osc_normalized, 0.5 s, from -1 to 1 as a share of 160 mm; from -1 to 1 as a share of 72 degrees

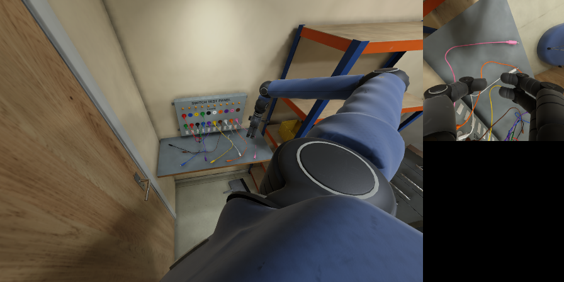R 458 -815 172, 6 5 -100, -41 91 2, 23, tips 0 -23 159, 15 22 160, -15 22 160. Base. Head -44 46. Camera 110 -68 912, 49 -48 -73, -70 -72 0

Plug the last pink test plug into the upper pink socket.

[-0.304, 0.042, -0.299, -0.002, -0.011, 0.664, 0.71, 0.000, 0.000, 0.000, 0.000, 0.000, 0.000, 0.000, 0.000, 0.000, 0.000, 0.000, 0.000, 0.000, 0.000]
